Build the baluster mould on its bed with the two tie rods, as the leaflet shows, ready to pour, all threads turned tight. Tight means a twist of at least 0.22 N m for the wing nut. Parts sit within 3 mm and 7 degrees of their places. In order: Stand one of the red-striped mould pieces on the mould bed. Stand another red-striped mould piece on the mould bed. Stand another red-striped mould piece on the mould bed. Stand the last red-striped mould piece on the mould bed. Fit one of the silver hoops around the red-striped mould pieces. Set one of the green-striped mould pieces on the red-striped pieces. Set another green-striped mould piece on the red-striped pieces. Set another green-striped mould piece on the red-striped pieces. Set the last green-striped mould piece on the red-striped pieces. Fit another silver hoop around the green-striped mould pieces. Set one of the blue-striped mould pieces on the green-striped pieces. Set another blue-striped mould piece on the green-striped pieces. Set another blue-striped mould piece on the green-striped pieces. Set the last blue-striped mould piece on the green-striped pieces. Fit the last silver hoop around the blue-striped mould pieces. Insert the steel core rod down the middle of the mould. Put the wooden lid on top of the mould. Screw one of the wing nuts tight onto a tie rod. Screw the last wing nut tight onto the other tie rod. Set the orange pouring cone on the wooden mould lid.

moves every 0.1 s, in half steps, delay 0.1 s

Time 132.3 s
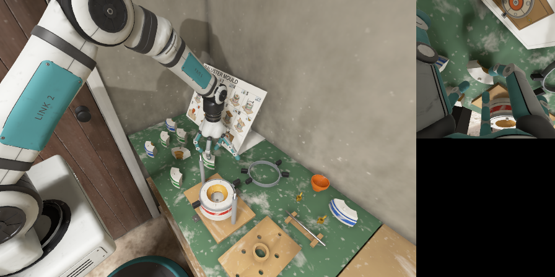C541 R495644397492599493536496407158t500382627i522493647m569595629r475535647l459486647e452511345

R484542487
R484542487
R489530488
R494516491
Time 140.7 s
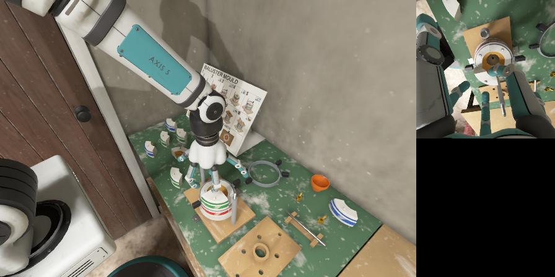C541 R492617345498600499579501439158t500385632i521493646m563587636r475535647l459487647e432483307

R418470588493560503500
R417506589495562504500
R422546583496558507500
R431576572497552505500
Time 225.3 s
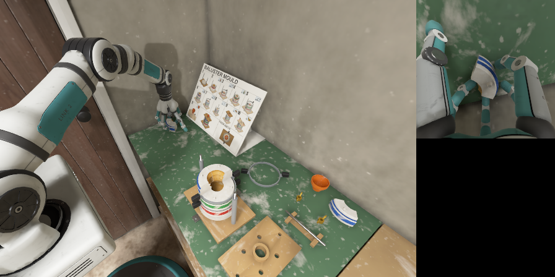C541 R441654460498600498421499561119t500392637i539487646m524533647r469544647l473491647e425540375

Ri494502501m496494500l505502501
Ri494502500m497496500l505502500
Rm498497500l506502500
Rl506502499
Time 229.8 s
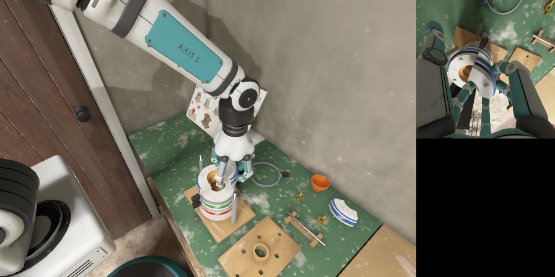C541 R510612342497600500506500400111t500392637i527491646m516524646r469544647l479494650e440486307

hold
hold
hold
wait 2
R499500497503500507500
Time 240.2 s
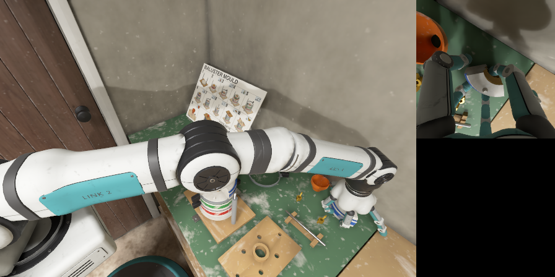C541 R600655332517598508515506401111t500447646i522493648m561583640r480527647l468489647e494561308

Rr501499500l501501499
Ri493502498r502498499l502501499
Ri492503498r503497499l503502498
Ri492503497r504496498l505502498
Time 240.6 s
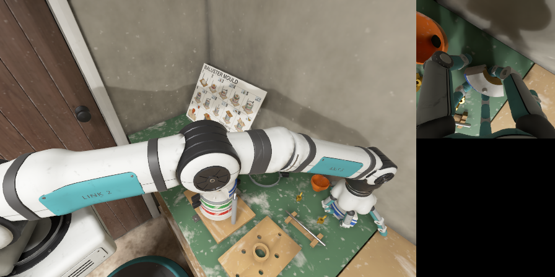C541 R600655332517598508515506401111t500447646i518494649m561583640r480527647l468490647e494561308

Ri490504496r505495498l506501498
Ri488505494r506495498l508501498
Rr507494497l509500497
R494490498
R488480500500498500500
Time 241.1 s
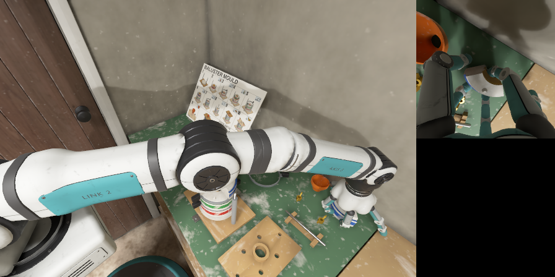C541 R600655332517598508515506401111t500447646i517494649m561583640r480527647l468490647e494561308

R471458500500494500500
R454438501500488500500
R438424500500484500500
R421422500499480502500
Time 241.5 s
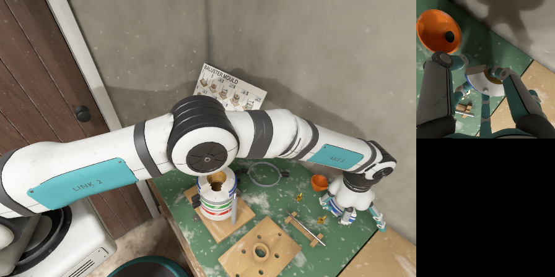C541 R595648332517598509519506402110t500447646i518495649m561583640r480527647l469490646e492546308

R409416500499478502500
R399412501498476503500
R394408502498474503500
R394408502498472503500
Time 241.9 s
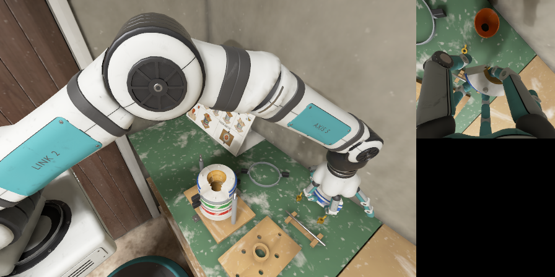C541 R577631332515598511534505406110t500447646i518495649m561583640r481527647l469490646e480519307

R394408502498472503500
R392410501498472503500
R387416500498472503500
R382434501499470504500
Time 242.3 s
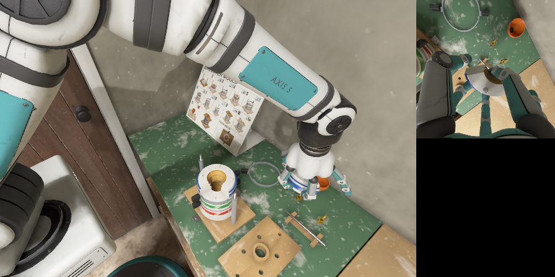C541 R554612333512599512552504415110t500447646i518495649m561583640r481527647l469490646e461497305

R376454502497468505500
R372476502497466505500
R370492501498466503500
R370504501498468503500
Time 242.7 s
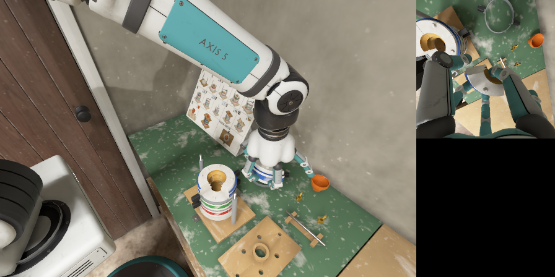C541 R528602333507599512570504429110t500447646i518495649m561583640r481527647l469490646e441485301

R377516501498468503500
R395538500498472503500
R422554499499480502500
R455548499499488502500
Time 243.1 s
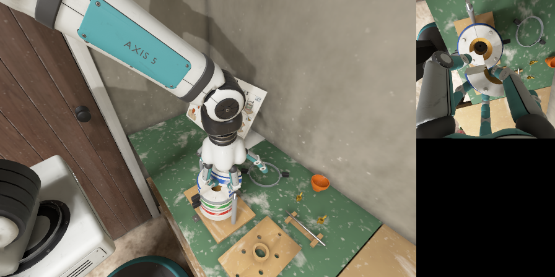C541 R502606333504599512585503447110t500447646i518495649m561583640r481527647l469490646e426480298

R481530500
R497512498
hold
hold
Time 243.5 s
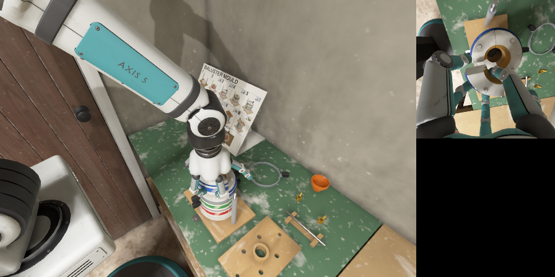C541 R496614333502599511587504451110t500447646i518495649m561583640r481527647l469490646e427480299

hold
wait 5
R501500498
hold
hold
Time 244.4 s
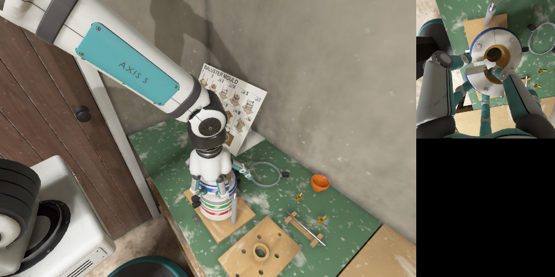C541 R496614333502599512587504451110t500447646i518495649m561583640r481527647l469490646e427480299

hold
Rt500484500i494501497r500499500l500500501
Rt500492502i492501496r501499500
Rt500494502i491502495r501498500l501501501
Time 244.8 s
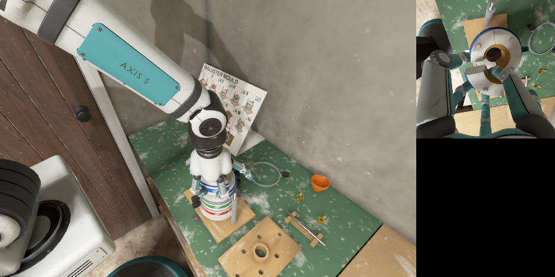C541 R496614333502599512587504451116t500439647i518494649m561583640r480527647l468490647e427480299

Rt500497502i489503495r503497499l503501500
Rt500494501i488504494r505496498l506501498
Rt500493501i489505494r507495497l509500497
Rt500493500i489506494r508495496l509499497
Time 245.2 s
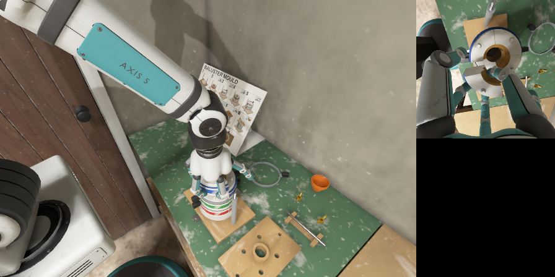C541 R496614333502599512587504451121t500433649i516494648m561583640r479528647l466490648e427480299

hold
hold
hold
hold
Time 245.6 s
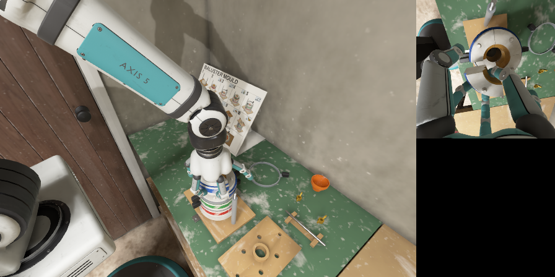C541 R496614333502599512587504451124t500427649i517495649m561583640r480527646l468490647e427480299

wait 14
R499500502510498499500
R501506503519498500500
R502516501516498501500
R500524500506500502500
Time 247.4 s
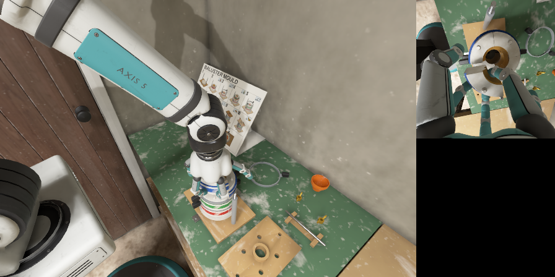C541 R496614334502598518588507452124t500427649i517495649m561583640r480527646l468489647e428480299

R498532499
R498534499
R498530499
R498524499
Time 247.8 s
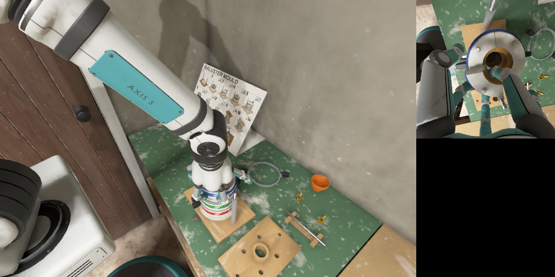C541 R497621334501598521588509453124t500427649i517495649m561583640r480527646l468489647e433482300

R500518500
R499514502
R499508502
R500506500
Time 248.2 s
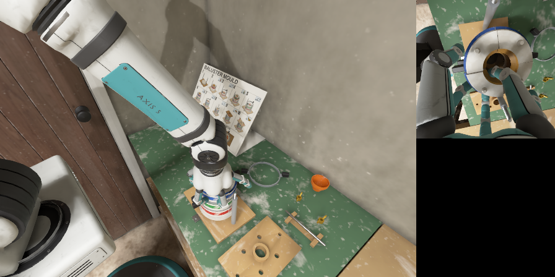C541 R497626335501598521588509453124t500427649i517495649m561583640r480527646l468490647e437484302

hold
hold
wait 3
Rt500490499i505498500r496506500l493498500
Rt500494500
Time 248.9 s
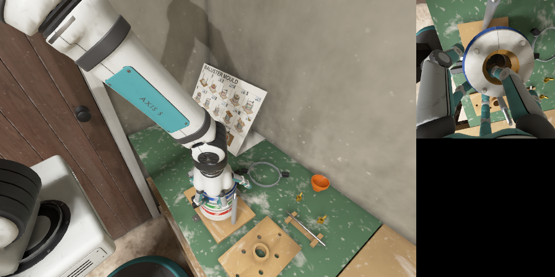C541 R497627335501598521588509453124t500427649i517495649m561583640r480527646l468490647e438484302

Rt500495500i505498500r496505499l494498499
Rt500495500i505498500r498502500l497499500
Rt500494499i505498500r500500501l501500500
Rt500493499i505498499r501499501
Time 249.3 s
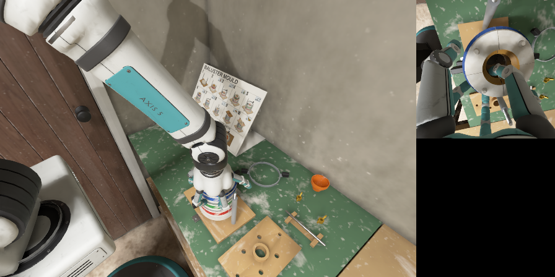C541 R497627335501598521588509453134t500419649i523493649m561583640r476533646l462488647e438484302

Rt500493498
Rt500493498i502499499
Rt500494498i501500499
Ri500500499
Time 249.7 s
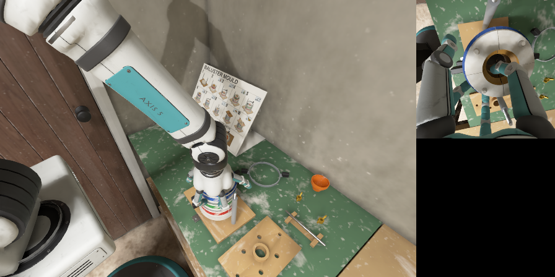C541 R497627335501598521588509453139t500409647i527491648m561583640r477532647l463488647e438484302

hold
hold
R498490499
R498476499500502500500
R498454499498510499500
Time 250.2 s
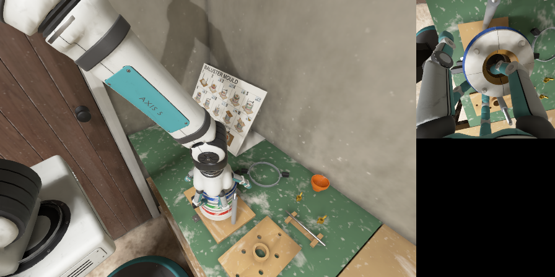C541 R497626335501598521588509453142t500405646i527491647m561583640r477532647l463488647e438484302

R498440499497522501500
R498450499494542501500
R500470500492558502500
R500488500492568502500
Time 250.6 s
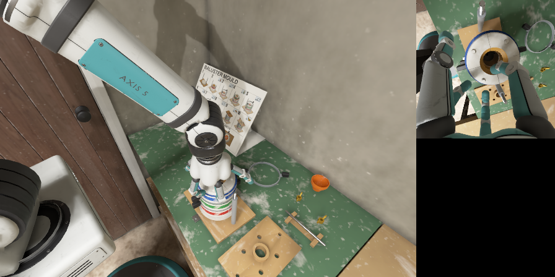C541 R496616335504598518578508438142t500405646i527491647m561583640r477532647l463488647e428481299

R500496500491572503500
R500498500491572506500
R500498500493574507500
R500500500493572507500
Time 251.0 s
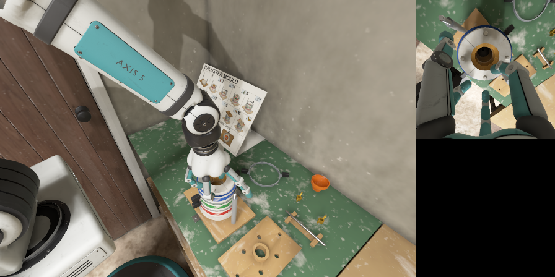C541 R497615335508599507538504407142t500405646i527491647m561583640r477532647l463488647e426480300

R500500500494568506500
R500504500497552505500
R499510497499532504500
R499510497499516502500
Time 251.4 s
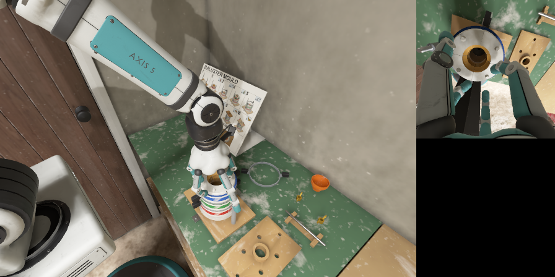C541 R497615335505600500491500400142t500405646i527491647m561583640r477532647l463488647e429481302

hold
R498500499500500500500
R499498497
Rt500501500i506498502m497496502l494498501
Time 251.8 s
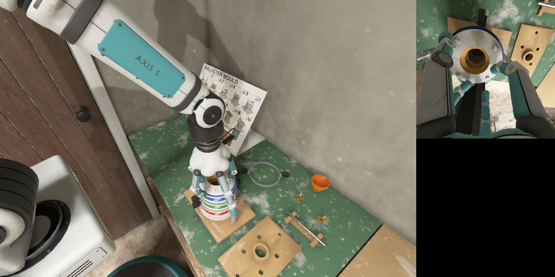C541 R497617335504600499484500401142t500405646i527491647m561583640r477532647l463488647e430482303

R502492501t500508501i573476493m490487506r502497500l432478489
R502482504t500511501i585472482m489485506r504494500l425476482
R515468522t500513501i568478477m490486504r506492500
R531460547t500511500m492489501r507491500
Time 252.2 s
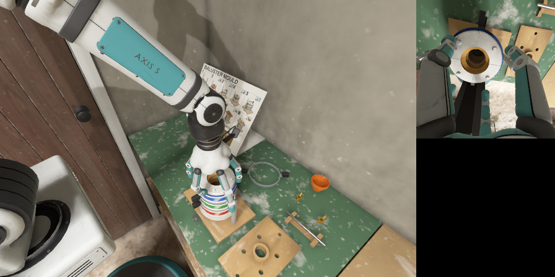C541 R497615336504600499484500401126t500413647i584473648m553572645r479529647l411471645e429481303

R550468573t500511500m493490500r507490500
R562486591t500510500m493491500r503495500
R567512602t500510500m493491500r503496500
R569534603t500511499m493491500
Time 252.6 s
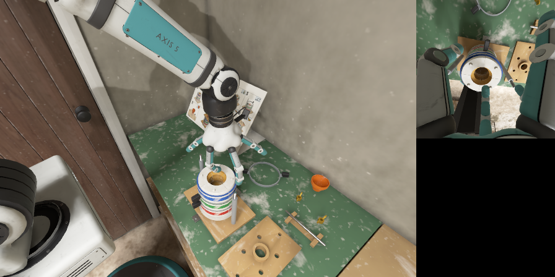C541 R507609350504600499484500401097t500428647i612464630m543559646r486519647l388464630e435484309

R566558596t500511499m493491500
R559578589t500511500m493491500
R548594572t500511500m493491500
R536602555t500511500m493490500
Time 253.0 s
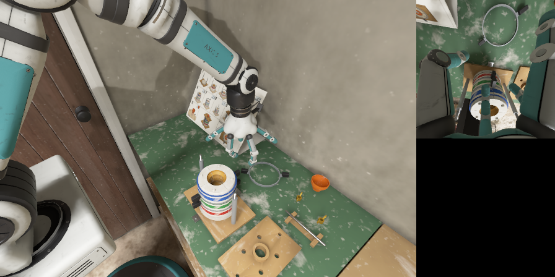C541 R521620371504600498484499401077t500441646i613463629m535548647r487517647l388463629e452497324

R521602530t500511500m493490500
R508594510t500511500m493490500
R501570498t500511500m493490500
R499540497t500511500m493490500
